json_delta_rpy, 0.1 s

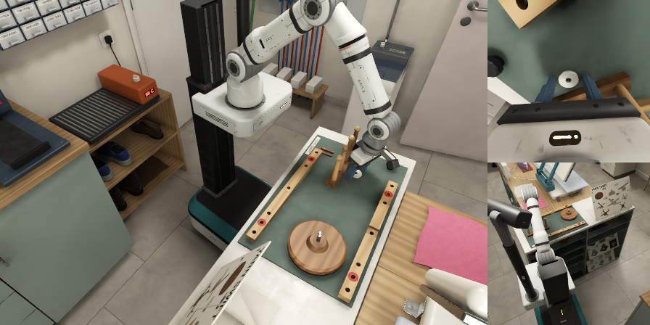R 577 -24 21, -15 4 -99, -26 -97 0, 54. Base. Camera 784 -825 820, -47 52 -71, 76 65 -2

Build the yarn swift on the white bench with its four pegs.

{"arm": {"grip": 0.13}}
